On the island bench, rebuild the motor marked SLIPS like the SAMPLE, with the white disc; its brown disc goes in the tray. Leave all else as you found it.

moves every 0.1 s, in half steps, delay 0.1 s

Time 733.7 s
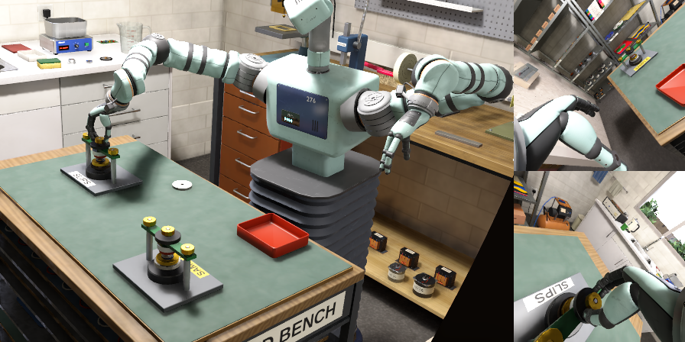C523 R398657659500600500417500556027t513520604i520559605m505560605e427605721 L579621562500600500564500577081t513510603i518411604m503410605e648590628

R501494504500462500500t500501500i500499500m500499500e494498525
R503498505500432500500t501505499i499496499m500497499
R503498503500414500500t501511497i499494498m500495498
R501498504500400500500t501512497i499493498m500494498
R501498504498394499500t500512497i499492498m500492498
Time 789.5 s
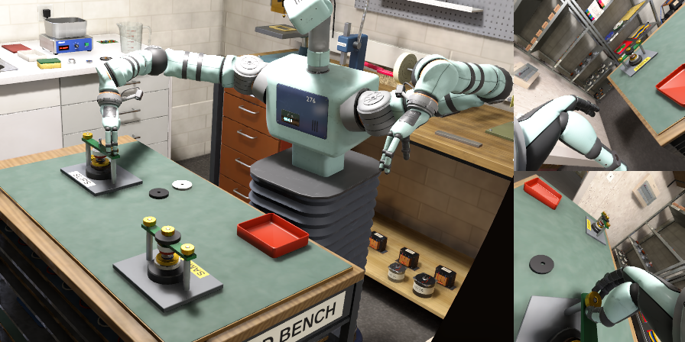C523 R409659647500600501520501402020t513524604i520557605m506557605e423620739 L579620562500600500564500577081t513510603i518411604m503410605e648591627

R502496501500408500500t501508498i499494499m500495499
R501496502500430500500t500503500i500498500m500499500
R501496502500452500500t500499500i500501500m500501500
R503498503501474502500t500499500i500502500m500501500
Rt500498500i500502500m500502500
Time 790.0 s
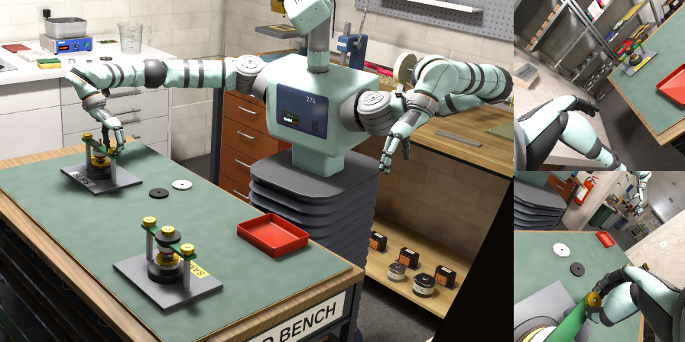C523 R409659647501600500582499443022t513523604i520558605m506557606e425624720 L579621562500600500564500577081t513510603i518411604m503410605e648591627

Rt500498500i500503500m500503500
Rt500495500i500504500m500505500
Rt500495500i500502500
Ri500501500
R501496502500506500500t500497500
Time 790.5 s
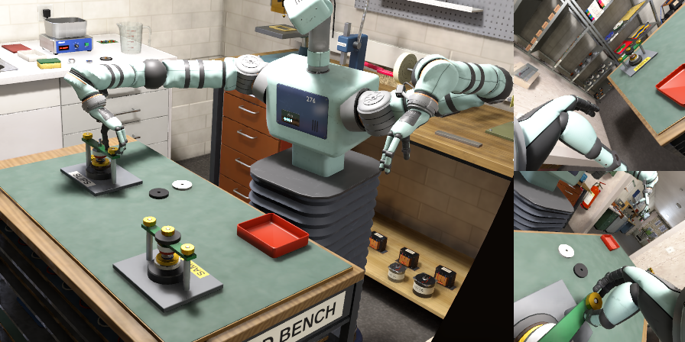C523 R410659647500600501584501446031t512518604i520562605m506562605e425624719 L579620562500600500564500577081t513510603i518411604m503410605e648591627

R501496502500524500500
R501496504500544500500
R501498504500568500500i500501500
R501498504498586499500
R501496504498598501500
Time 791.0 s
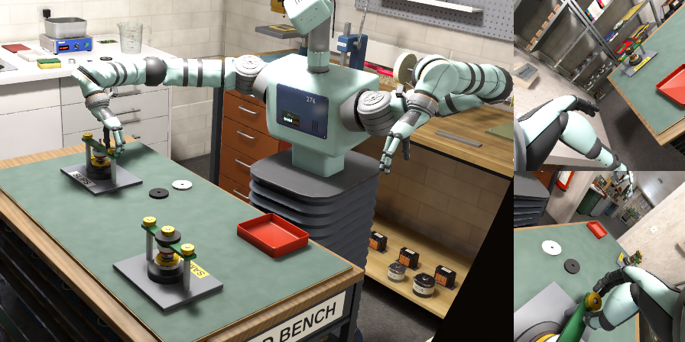C523 R410659647500600502562502421034t512516604i520563605m506563605e423624728 L579621562500600500564500577081t513510603i518411604m503410605e648591627

R501496502499606502500
R504498501498610499500
R504498499498608499500
R504496501498608499500
R502496501498610501500
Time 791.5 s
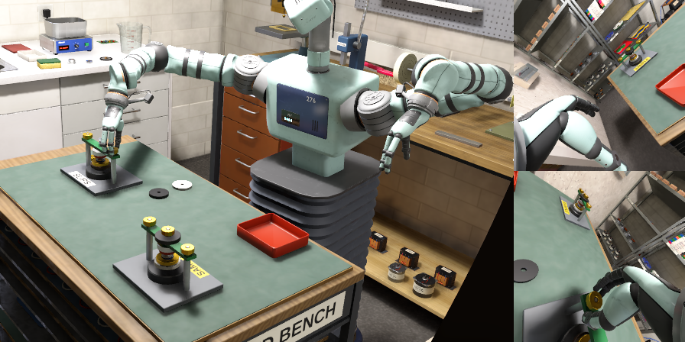C523 R410659647500600502468502405035t512516604i520563605m505563605e424616742 L579620562500600500564500577081t513510603i518411604m503410605e648591627

R500496500499610502500
R500496500499610502500
R500496500501610502500e513468410
R500496500502608501500m500499500
R500494500502602501500t501505500i500498500m500497500
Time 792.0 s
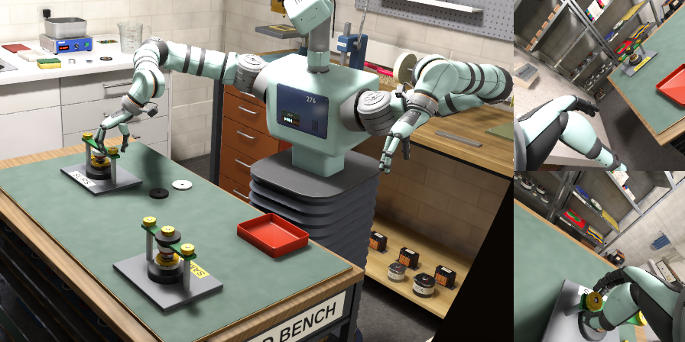C523 R410659647501600500402501480035t512516604i520563605m505563605e425609727 L579621562500600500564500577081t513510603i518411604m503410605e648591627

R501494502501590502500t500503500i500497500m500496500
R501496502501568502500t500505500i500495500m500495500
R501496502502540501500t500504500i500495500m500495500
R501496504501500498500i500495500m500496500
R501498504501462498500t500501500i500498500m500499499
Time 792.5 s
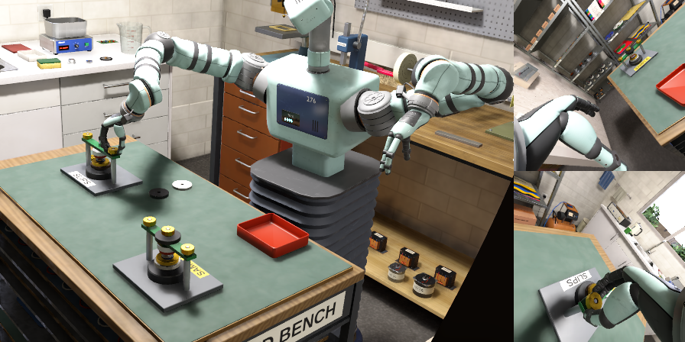C523 R410659646500600500413500550026t513520604i520559605m505559606e431601709 L579621561500600500564500577081t513510603i518411604m503410605e648591627

R501498504500434500500t500503499i500498499m500497498
R501498502500414500500t501509498i499496499m500495498
R501498504500400500500t501512497i499494498m500493498
R501496504498394499500t501512497
R499496504499392498500t500511497e489526586
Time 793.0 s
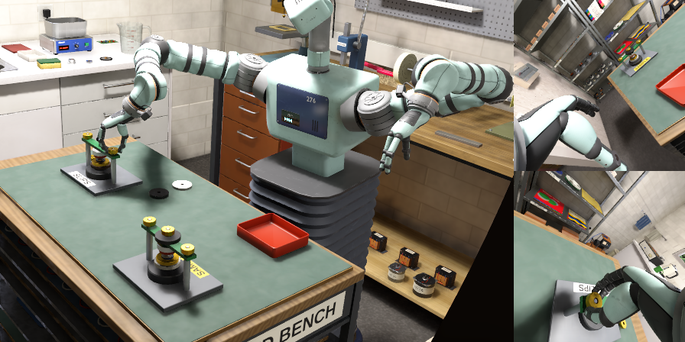C523 R410659647500600501401500486021t513523604i520557605m506557605e425608725 L579620562500600500564500577081t513510603i518411604m503410605e648591627

R499496504501390498500t500512497i499493499m499492498
R501496504498390499500
R499498504498392499500
R499498504499392498500
R499498504499392498500
